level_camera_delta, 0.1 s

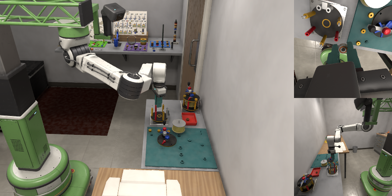R 75 740 1172, 0 100 -1, 35 0 -94, 20. Base. Camera 897, 1 51 86, 100 -1 0

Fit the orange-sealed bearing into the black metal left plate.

R511520545500500499480 B500500500
